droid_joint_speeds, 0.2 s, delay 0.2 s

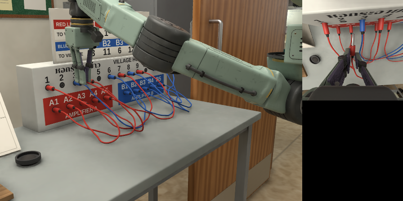R joints -62 111 75 73 -107 -106 -12, 758 209 167, 6 -2 -100, -9 -100 1, 12. Torso joints 547. Base. Camera 31 766 324, 62 -74 -25, -77 -64 -1

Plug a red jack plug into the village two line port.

[0.04, -0.06, 0.03, -0.05, 0.06, 0.04, 0.01, 1.00, 0.000, 0.000, 0.000, 0.00]
